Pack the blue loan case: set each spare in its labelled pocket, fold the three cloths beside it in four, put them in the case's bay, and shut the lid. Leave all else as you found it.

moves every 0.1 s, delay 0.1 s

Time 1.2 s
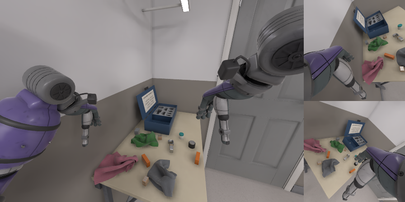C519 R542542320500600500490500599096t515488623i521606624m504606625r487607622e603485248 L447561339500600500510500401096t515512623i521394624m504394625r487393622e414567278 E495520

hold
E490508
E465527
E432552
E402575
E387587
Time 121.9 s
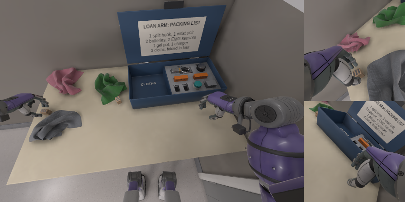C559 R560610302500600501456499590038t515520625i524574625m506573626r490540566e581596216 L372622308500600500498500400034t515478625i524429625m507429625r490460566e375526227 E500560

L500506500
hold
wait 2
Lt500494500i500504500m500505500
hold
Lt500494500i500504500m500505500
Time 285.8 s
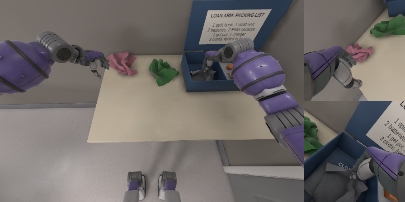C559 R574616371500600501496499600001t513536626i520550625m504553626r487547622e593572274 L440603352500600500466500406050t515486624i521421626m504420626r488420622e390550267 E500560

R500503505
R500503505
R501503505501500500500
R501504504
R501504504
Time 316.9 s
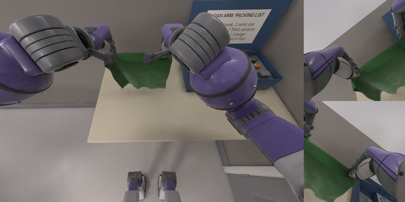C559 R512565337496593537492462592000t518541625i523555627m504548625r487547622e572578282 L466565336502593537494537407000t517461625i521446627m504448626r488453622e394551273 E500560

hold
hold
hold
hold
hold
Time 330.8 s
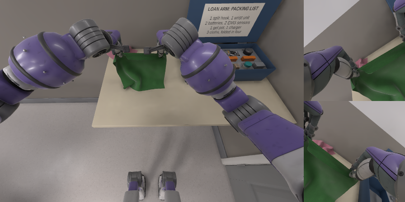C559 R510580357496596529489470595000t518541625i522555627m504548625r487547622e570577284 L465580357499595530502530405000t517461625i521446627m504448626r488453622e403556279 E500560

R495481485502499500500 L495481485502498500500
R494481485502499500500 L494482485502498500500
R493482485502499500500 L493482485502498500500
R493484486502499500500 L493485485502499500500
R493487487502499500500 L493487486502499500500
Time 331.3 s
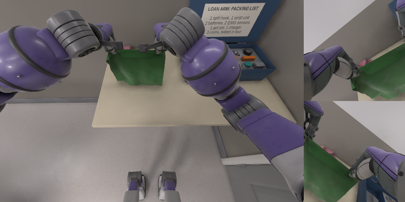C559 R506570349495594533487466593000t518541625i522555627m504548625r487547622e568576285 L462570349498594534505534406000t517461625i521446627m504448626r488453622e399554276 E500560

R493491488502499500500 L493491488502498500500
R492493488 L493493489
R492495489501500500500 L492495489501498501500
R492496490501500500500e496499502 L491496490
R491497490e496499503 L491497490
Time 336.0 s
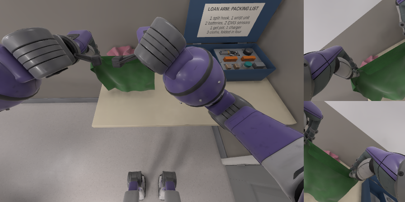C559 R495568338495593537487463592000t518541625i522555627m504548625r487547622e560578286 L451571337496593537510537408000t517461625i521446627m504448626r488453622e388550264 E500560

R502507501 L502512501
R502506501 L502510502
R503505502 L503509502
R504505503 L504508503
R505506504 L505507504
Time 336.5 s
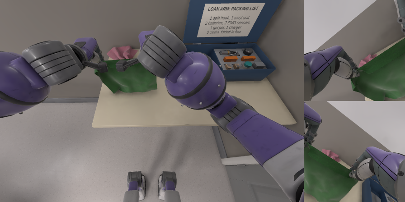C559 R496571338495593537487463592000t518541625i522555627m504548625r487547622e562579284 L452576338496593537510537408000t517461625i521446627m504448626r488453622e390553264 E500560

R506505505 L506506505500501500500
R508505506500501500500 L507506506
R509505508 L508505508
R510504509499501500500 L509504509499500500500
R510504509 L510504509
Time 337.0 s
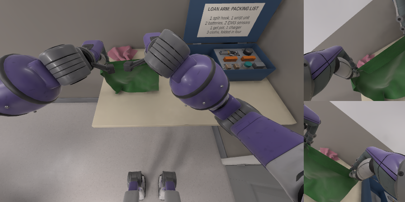C559 R500574342496593537487463592000t518541625i522555627m504548625r487547622e566580283 L456579341496593537509537408000t517461625i521446627m504448626r488453622e394557268 E500560

R510504510 L510504510
R510504510 L509504510500501500500
R509504509e510497500 L508504509e507501508
R508505509499501500500 L507505509499501500500
R508505510 L507505510
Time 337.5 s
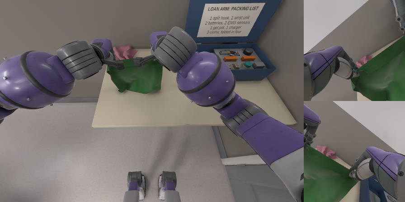C559 R505576347496593536488464593000t518541625i522555627m504548625r487547622e570579282 L461582346496593536508536407000t517461625i521446627m504448626r488453622e398559273 E500560

R508504510 L507505510499501499500
R508504510499500500500 L508504510499501499500
R508505511 L507504511499501500500
R507504511499501500500 L506505511499501500500
R507504511499501500500 L506505511499501500500
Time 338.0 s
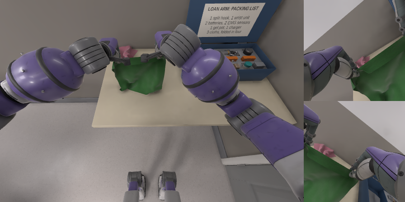C559 R509579352496594534489466593000t518541625i522555627m504548625r487547622e572578282 L465584352497594534507534406000t517461625i521446627m504448626r488453622e402560276 E500560

R506503510 L505504510
R505504508499500500500 L504503508500501500500
R503503506 L503502506
hold
L500501501
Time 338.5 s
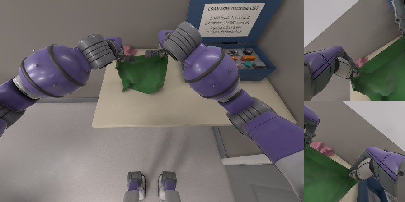C559 R511581357496595532489468594000t518541625i522555627m504548625r487547622e573578282 L467586356498594533505533406000t517461625i521446627m504448626r488453622e405561278 E500560

hold
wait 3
R500499500 L499499499
R500496498 L500496498
R500492496 L500493496
R501489493501500500500 L500489493
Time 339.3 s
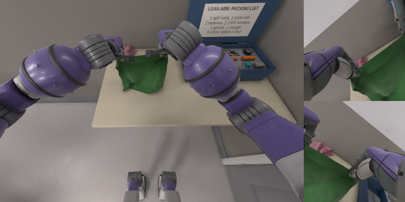C559 R511579356496595532489467594000t518541625i522555627m504548625r487547622e573577283 L467585356498594533506533406000t517461625i521446627m504448626r488453622e405561278 E500560

R501487491 L500486491501500500500
R500485490501500500500 L500484490e495492500
R500485489501500500500 L500484489501500500500
R500486489502500500500 L500486489502500500500
R500488488 L499488488
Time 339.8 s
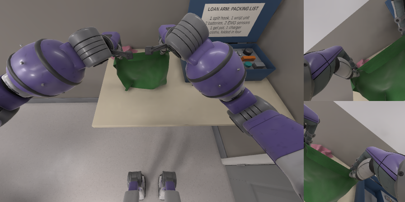C559 R511572351496594534489465593000t518541625i522555627m504548625r487547622e573576283 L467578351498594535505535406000t517461625i521446627m504448626r488453622e403558278 E500560

R500488488501500500500 L500489488
R500489488 L500490488501500500500
R500491488 L500491488
R500492487501500500500 L500491487
R500493487e502498502 L500492487
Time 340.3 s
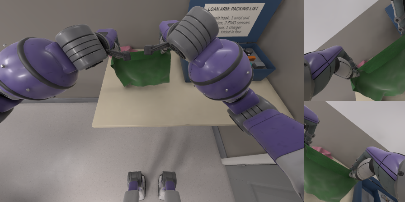C559 R511567345496593536490464593000t518541625i522555627m504548625r487547622e573576284 L467572344498593537505537407000t517461625i521446627m504448626r488453622e401557277 E500560

R501495489 L500494489
R500496491 L499496491501500501500
R500497494 L500498494
R500499497 L500500497500500500500
L500500499
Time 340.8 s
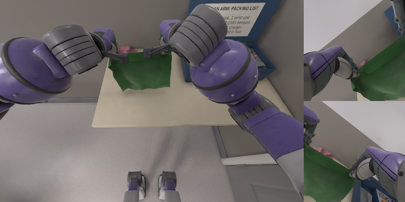C559 R511564340496593537490463592000t518541625i522555627m504548625r487547622e573575284 L467569339498593538505538408000t517461625i521446627m504448626r488453622e400556277 E500560

hold
R500500500
L500500500
hold
B495500500
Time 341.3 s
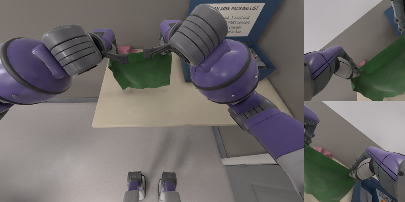C559 R511564340496593537490463592000t518541625i522555627m504548625r487547622e573575284 L467569339498593537505538407000t517461625i521446627m504448626r488453622e400556276 E500560

B483500500
R500499498501500500500 B468500500
B454500500
B445500499
B440500499
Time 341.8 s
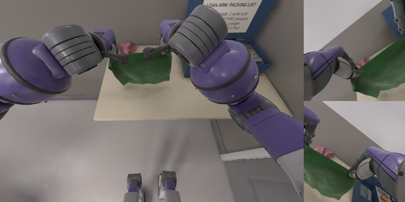C559 R511564340496593537490463592000t518541625i522555627m504548625r487547622e573575281 L467569339498593537505537407000t517461625i521446627m504448626r488453622e400556273 E500560

B438501499
B441501500
R500499499 B448500500
B456500500
B469500500
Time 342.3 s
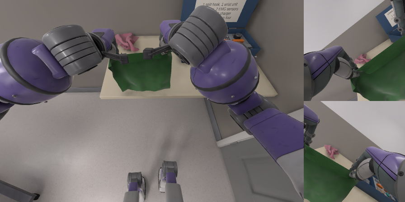C559 R511564340496593538490462592000t518541625i522555627m504548625r487547622e573575283 L467569339498593538505538408000t517461625i521446627m504448626r488453622e400556275 E500560

B483500500
hold
hold
hold
hold
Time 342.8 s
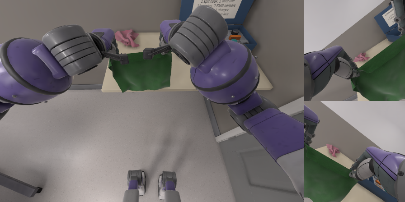C560 R511564339496593537490463592000t518541625i522555627m504548625r487547622e573575284 L467569339498593537505537407000t517461625i521446627m504448626r488453622e400556276 E500560

hold
hold
hold
hold
hold
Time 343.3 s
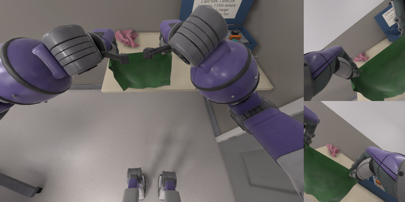C559 R511564340496593537490462592000t518541625i522555627m504548625r487547622e573575284 L467569339498593537505538407000t517461625i521446627m504448626r488453622e400556276 E500560

hold
hold
hold
hold
hold
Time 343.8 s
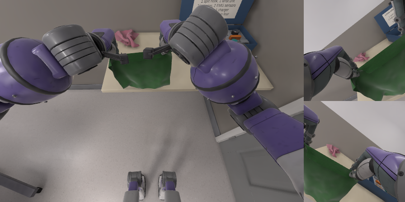C559 R511564340496593537490462592000t518541625i522555627m504548625r487547622e573575284 L467569339498593537505538407000t517461625i521446627m504448626r488453622e400556276 E500560

hold
hold
hold
hold
hold
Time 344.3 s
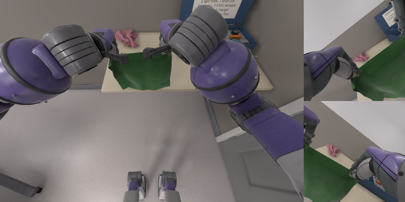C559 R511564340496593537490462592000t518541625i522555627m504548625r487547622e573575284 L467569339498593537505538407000t517461625i521446627m504448626r488453622e400556276 E500560

R500501498 L500501498
R500503496 L500503496499500500500
R500506493499500500500 L500506493
R500508491498500500500 L500508492499500500500
R500510491 L500510491498500500500
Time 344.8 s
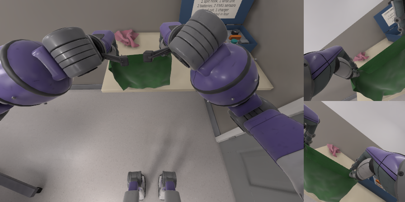C559 R511566337496593537490463592000t518541625i522555627m504548625r487547622e574577283 L467571337498593537505537407000t517461625i521446627m504448626r488453622e400557275 E500560

R500511492498500500500 L500511492
R500513493 L500513493499500500500
R500514494499500500500 L500514494499500500500
R500517495499500500500 L500517495498500500500
R500519495499500500500 L500519495
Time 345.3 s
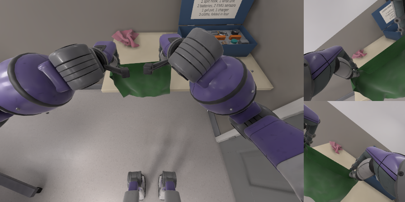C559 R511572333496594534490466593000t518541625i522555627m504548625r487547622e575581278 L468578333498594534505534406000t517461625i521446627m504448626r488453622e399560272 E500560

R500522496499500500500 L500522496
R500524496499500500500 L500524496499500500500e498506492
R501525497499500500500 L500526497e498506492
R500526497499500500500 L500525498499500500500e499507492
R500526497 L500525497e500508492
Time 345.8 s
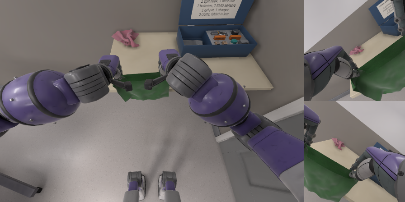C559 R511585331496595532490467594000t518541625i522555627m504548625r487547622e579585270 L468590331498595532505532406000t517461625i521446627m504448626r488453622e398564268 E500560

R500522498499500500500 L500523498499500500500
R500520499e505502493 L500521499
R500518501499500500500 L500518501499500499500
R501516505499500500500 L500516504
R500515508 L500514508499499500500
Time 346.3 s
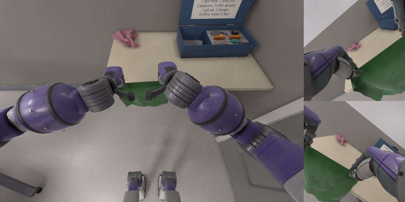C559 R511596331496595531490469595000t518541625i522555627m504548625r487547622e581587266 L468601331499595531505531405000t517461625i521446627m504448626r488453622e399568265 E500560

R500513513499500500500 L500512513
R500512518498500500500 L500512518499500500500
R500510521 L500510521
R500508523499500500500 L500509522498500500500e506498510
R500506522 L499506522
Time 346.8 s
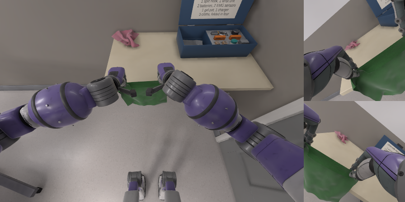C559 R511603339497596528490472595000t518541625i522555627m504548625r487547622e579586268 L468608339498596529506529404000t517461625i521446627m504448626r488453622e402569268 E500560

R501504521499500500500 L500504522499500500500
R501502520 L500502520
R500500520499500500500 L500501520499500500500
R500501519 L500501520
R500500520499500500500e496492513 L500500520499500500500
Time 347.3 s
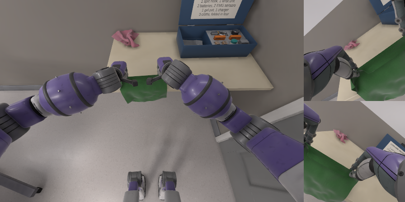C559 R511604351497596526490474596000t518541625i522555627m504548625r487547622e576584273 L468610350498597526506526404000t517461625i521446627m504448626r488453622e406569273 E500560

R500500520499500500500 L500500519499500499500
R500500518499500500500 L499500518499500499500
R500500514499500500500 L499500514499500500500
R501500510 L500500510
R501499506 L500500506
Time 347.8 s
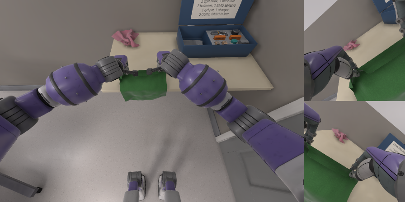C559 R511605360497597524489476596000t518541625i522555627m504548625r487547622e573581279 L467610359499597524506524403000t517461625i521446627m504448626r488453622e410568277 E500560

R500500502500500500500 L500500502
hold
hold
hold
hold
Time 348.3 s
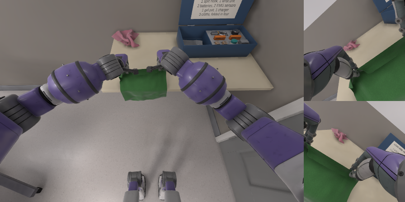C559 R511605361497597524490476596000t518541625i522555627m504548625r487547622e573581279 L467610360499597524506524403000t517461625i521446627m504448626r488453622e410568277 E500560

hold
hold
hold
hold
hold
